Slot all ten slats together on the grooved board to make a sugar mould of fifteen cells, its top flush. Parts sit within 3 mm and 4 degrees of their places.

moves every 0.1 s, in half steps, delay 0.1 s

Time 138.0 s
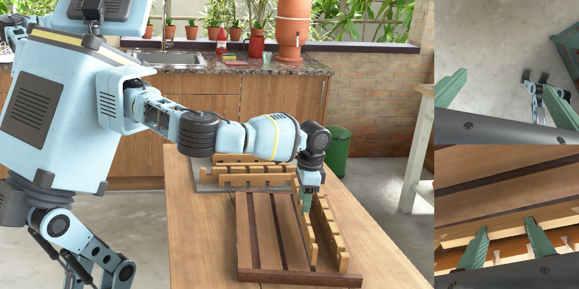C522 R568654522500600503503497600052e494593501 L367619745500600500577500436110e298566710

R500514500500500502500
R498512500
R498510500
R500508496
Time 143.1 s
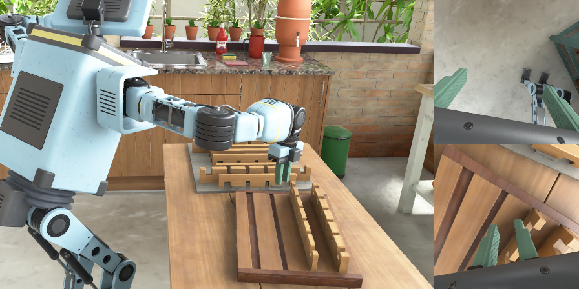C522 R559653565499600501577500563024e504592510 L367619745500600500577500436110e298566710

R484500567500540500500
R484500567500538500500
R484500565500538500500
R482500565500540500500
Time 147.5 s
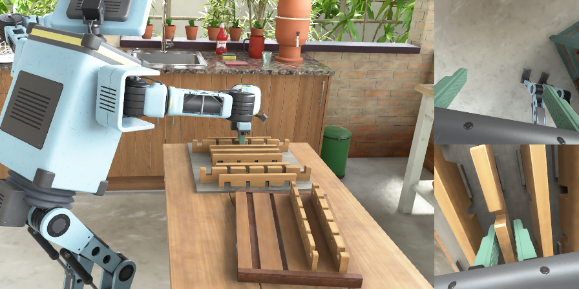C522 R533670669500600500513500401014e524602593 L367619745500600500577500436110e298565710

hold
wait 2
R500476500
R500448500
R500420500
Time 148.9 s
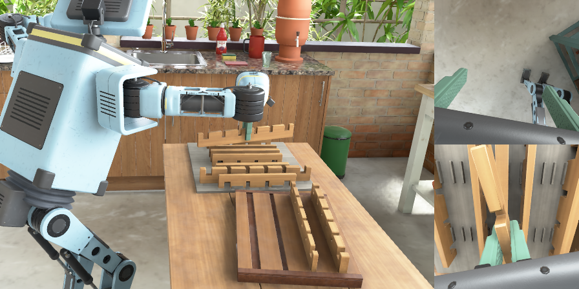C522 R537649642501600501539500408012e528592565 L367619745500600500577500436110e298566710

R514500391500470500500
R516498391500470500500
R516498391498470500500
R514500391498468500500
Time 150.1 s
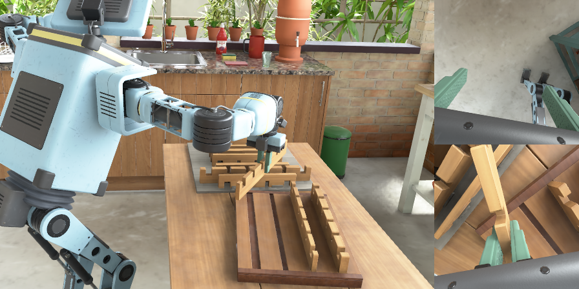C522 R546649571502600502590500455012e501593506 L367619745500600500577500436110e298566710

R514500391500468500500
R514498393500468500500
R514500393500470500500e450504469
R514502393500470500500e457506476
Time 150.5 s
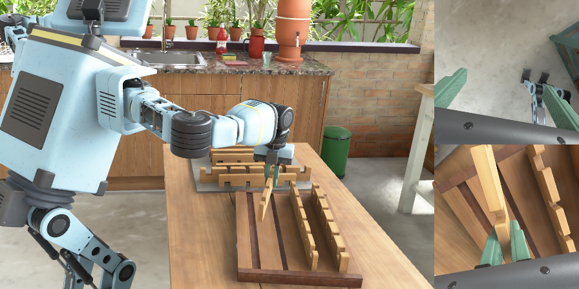C522 R549649547501600503598500478012e488592497 L367619745500600500577500436110e298566710

R514510397500472500500e467504482
R511530420500482500500e477504489
R507550448500492500500e490506495
R503552474e500506500
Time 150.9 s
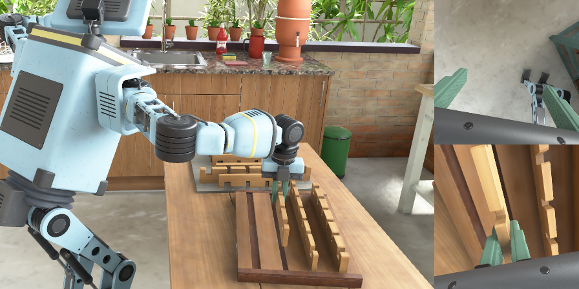C522 R552653526500600504600500497012e481594493 L367619745500600500577500436110e298566710

R502544492e500502500
R500526500e504504502
R500506502
hold
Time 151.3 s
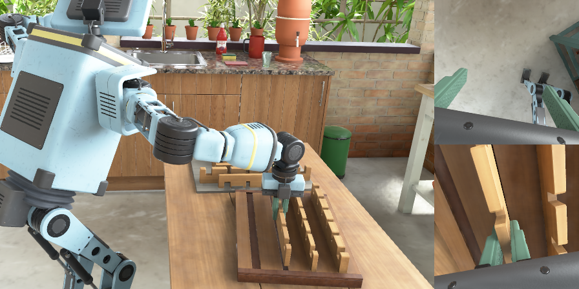C522 R552662522500600504600500498012e481595493 L367619745500600500577500436110e298566710

hold
R498500500500500498500
R498502500
R498506498
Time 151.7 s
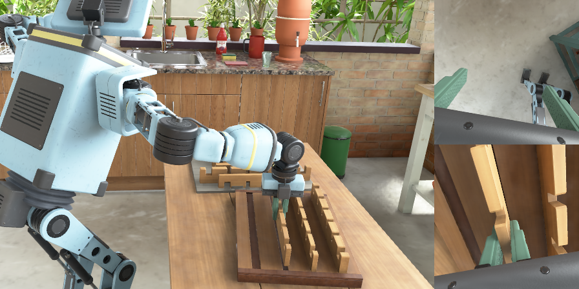C522 R552662523501600504600499498012e481595493 L367619745500600500577500436110e298566710

R500510498
R500512500
R500510500
R500506496
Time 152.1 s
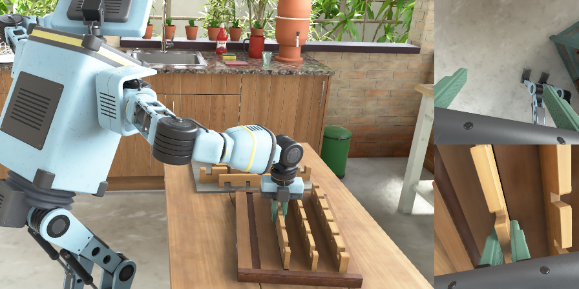C522 R552664522501600504600499498012e481595493 L367619745500600500577500436110e298566710

R500504494
R500506494498500500500
R500506496496500500500
R500506500496500500500
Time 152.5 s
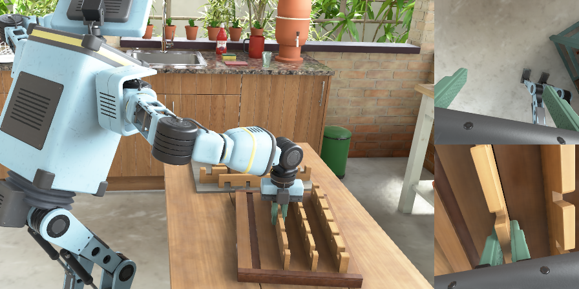C522 R552665522501600503600499498012e481595493 L366619745500600500577500436110e298566710

R500506500496500500500
R500506500
hold
hold
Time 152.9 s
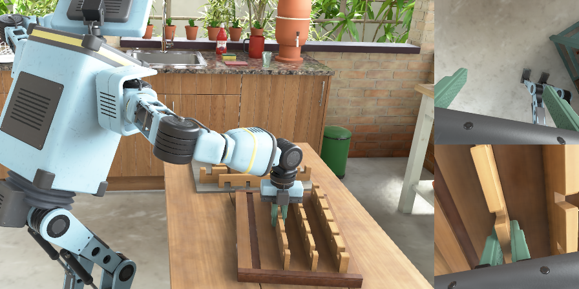C522 R552667522501600501600499498012e481594493 L367619745500600500577500436110e298566710

hold
R500500502500500500512
R500498502
hold
hold
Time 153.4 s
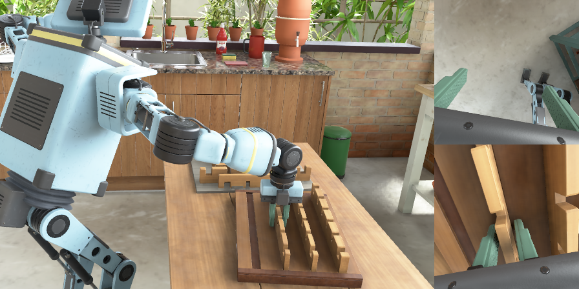C522 R552667522501600501600499498024e482594493 L367619745500600500577500436110e298566710

hold
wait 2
R500476500
R500450500e492496496
R498430504500508500500e492496496
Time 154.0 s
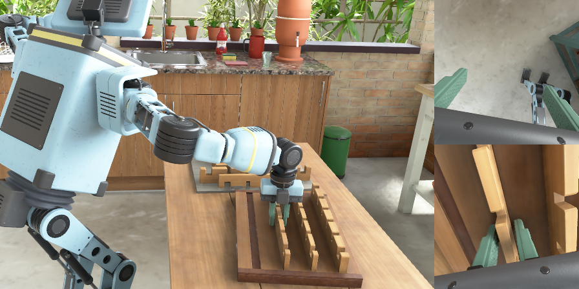C522 R552665522501600501600499498024e481594493 L367619745500600500577500436110e298566710

R499424514500516500500e496494498
R496444538500526500500e510494505
R494470562500532500508e518498509
R492490576500536502500
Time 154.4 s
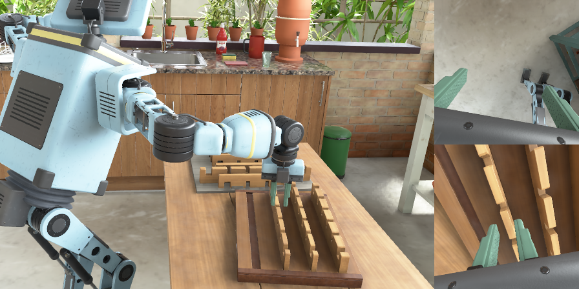C522 R551650525502600501599498486024e481593493 L366619745500600500577500436110e298565710

R491500580500538502500
R491504580500538500500
R492504578500538500500
R492504578500538500500
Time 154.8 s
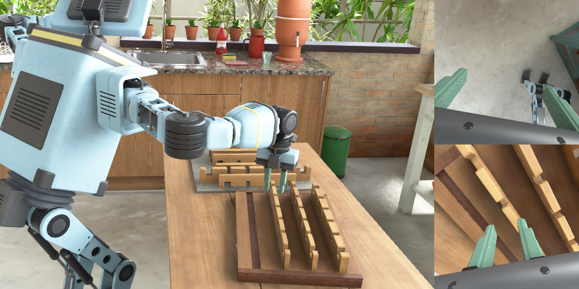C522 R550649542501600500592499460032e487592496 L367619745500600500577500436110e298566710

R491504580500538500500e537506524
R490504578500538500500
R492504578500538500500
R492504578500538500500
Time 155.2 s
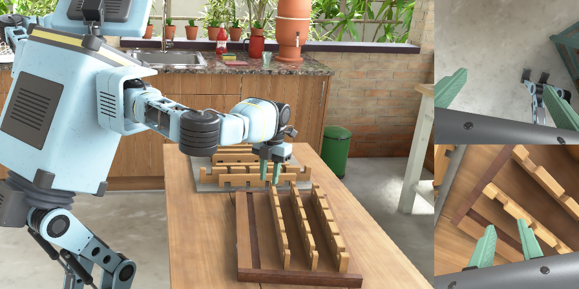C522 R548650559501600500577499436032e496593502 L367619745500600500577500436110e298566710

R491504580502538500500
R489504580502538500500
R492504578500538500500
R492504578500538500500
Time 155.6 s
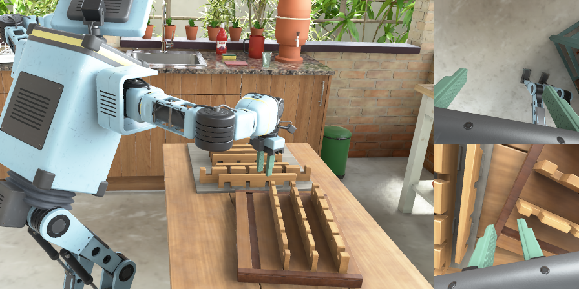C522 R546651576501600500556500417032e505592511 L367619745500600500577500436110e298566710

R492504578500538500500
R492504578500538500500
R492504574500536500500
R492504562500528500500
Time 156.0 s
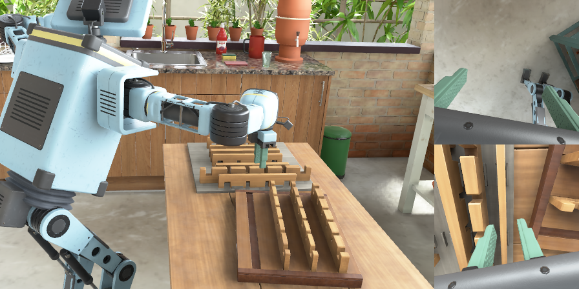C522 R544652593501600500530500405032e514593522 L367619745500600500577500436110e298566710

R495504546502520500500e522494537
R497502526502512500500
hold
hold
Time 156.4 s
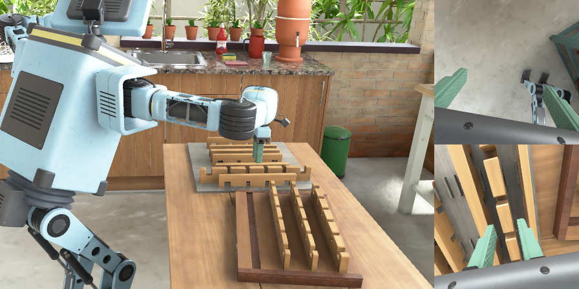C522 R543652604500600500514500401032e519592530 L367619745500600500577500436110e298566710

hold
R500524500
R500552500
R500568500
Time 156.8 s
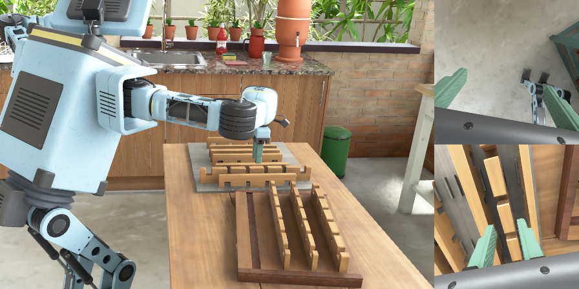C522 R543654604500600500514500401032e519593530 L366619745500600500577500436110e298566710

R500570498
R500554498
R500532500
R500514500
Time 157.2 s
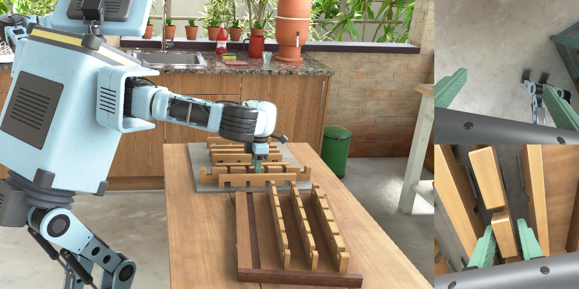C522 R543668604500600500514500401032e520595532 L367619745500600500577500436110e298566710

hold
R500500500
R500500500500500500468
hold
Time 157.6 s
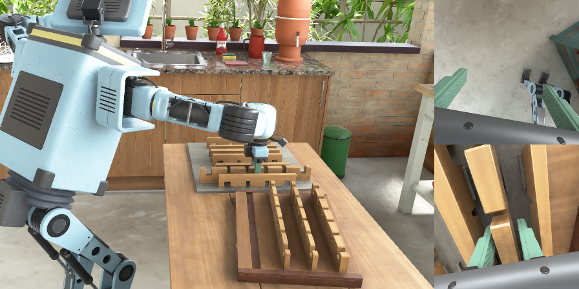C522 R543670604500600500514500401032e520596532 L367619745500600500577500436110e298566710

hold
R500500500
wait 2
R500476500
R500450500
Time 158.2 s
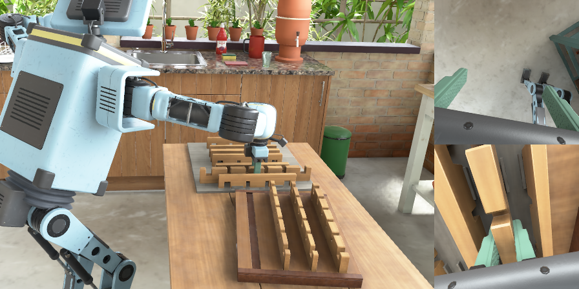C522 R543670604500600500514500401020e520596532 L367619745500600500577500436110e298566710

R500424500
R498412494500496500500
R498424472500484498500
R495450448500472498500
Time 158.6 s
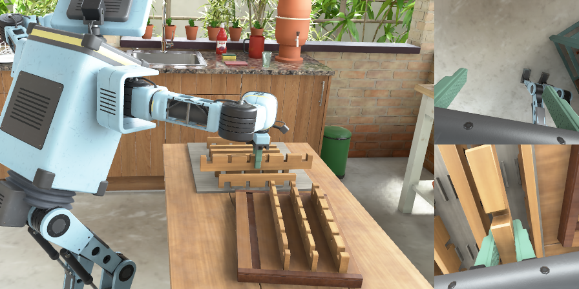C522 R543656603500600500515500401020e519593530 L367619745500600500577500436110e298566710

R494476432500466500500
R492490429500464500500
R492496429500464500500
R494498432500464500500e457502447
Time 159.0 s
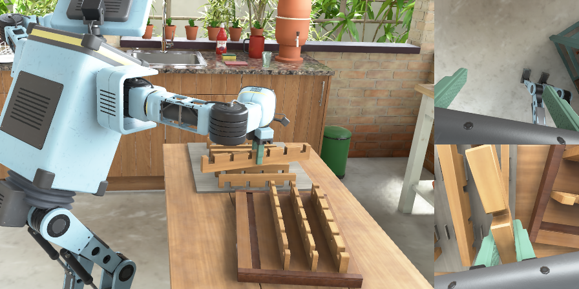C522 R541649590501600501539500408020e511592518 L367619745500600500577500436110e298566710

R494498430500464500500e455506447
R492498429500464500500e451508449
R492498429500464498500
R492500429500464498500
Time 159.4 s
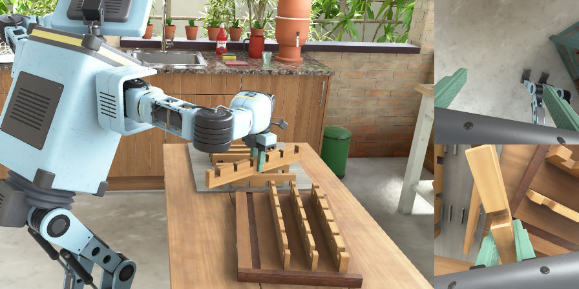C522 R540649575501600501562500422020e501593507 L367619745500600500577500436110e298566710

R492498431500464500500
R494498432500464500500
R494498430500464500500
R492498429500464500500e444504467
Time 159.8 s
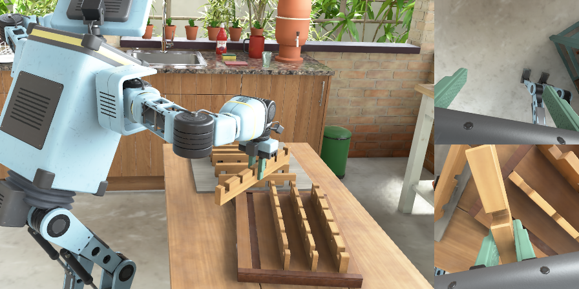C522 R538649560502600502581500442020e490593498 L367619745500600500577500436110e298566710

R492498429500464500500e446506471
R494500432500464500500e449504475
R494498432500464500500
R492498429500464500500
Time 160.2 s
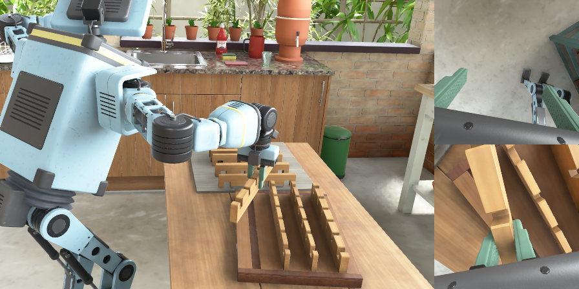C522 R537649544502600503594499467020e478593492 L367619745500600500577500436110e298566710

R492502427502464498500
R492510429502466498500e453508485
R493530442500478500500
R496548458
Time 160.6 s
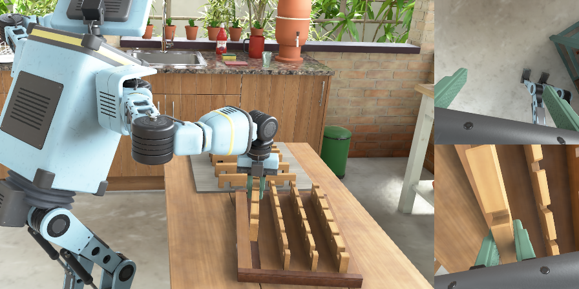C522 R535650529502600504600499493020e467594488 L366619745500600500577500436110e298566710

R497552476498498500500
R498542492e498512500
R500522500e500510500
R500506502
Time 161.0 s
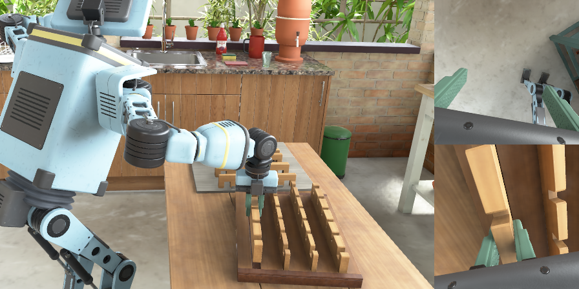C522 R534661523501600504600499497020e465595487 L367619745500600500577500436110e298566710

hold
hold
R500500500
R500504500500498502500
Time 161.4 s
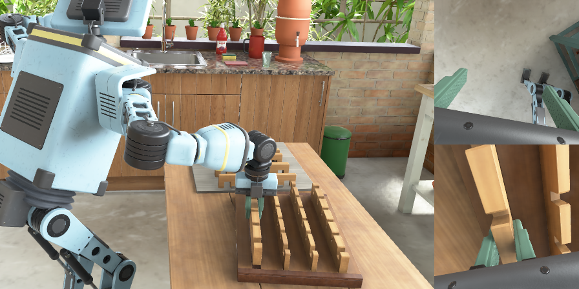C522 R534662523502600504600499497020e465596487 L367619745500600500577500436110e298566710

R500508500
R500508500
R500510500
R498510500
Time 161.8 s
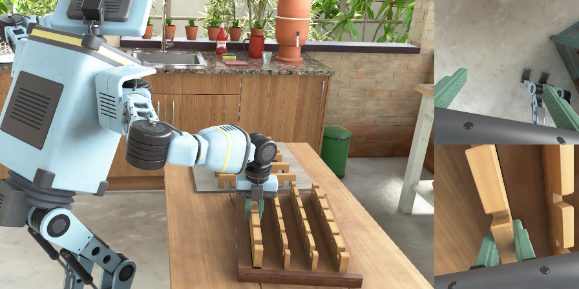C522 R535664523501600504600500498020e466596488 L367619745500600500577500436110e298566710

R498508496
R500504492
R500504492498500500500
R500506496496500500500
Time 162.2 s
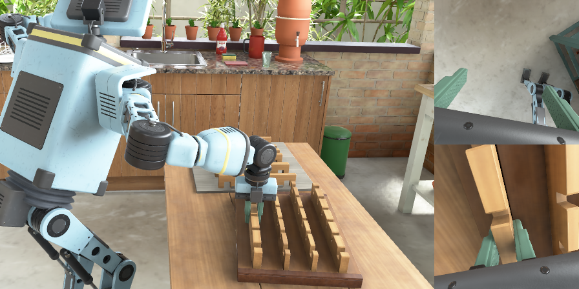C522 R534665522501600504600499498020e466596488 L366619745500600500577500436110e298566710

R502506498
R500506500496500500500
R500506500
hold
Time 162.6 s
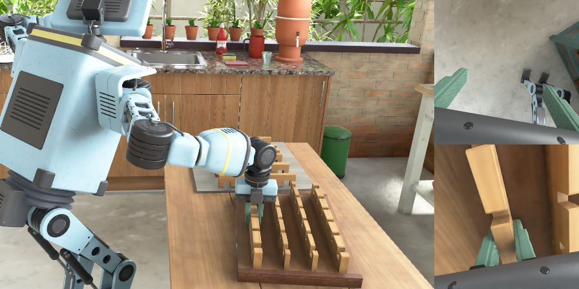C522 R534667522501600501600499498020e466595488 L367619745500600500577500436110e298566710

hold
R500502500500500500512
R500500500
hold
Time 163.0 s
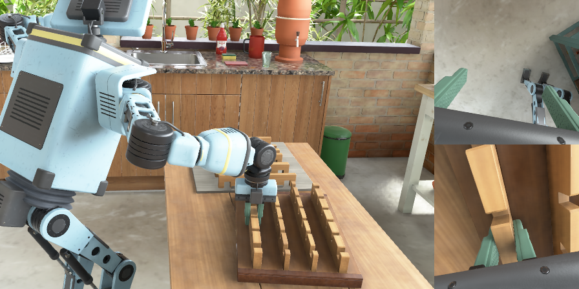C522 R534667522501600501600499498028e467595488 L366619745500600500577500436110e298566710

hold
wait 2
R500476500e498498500
R500448502e492494498
R500424508500506500500e492492498
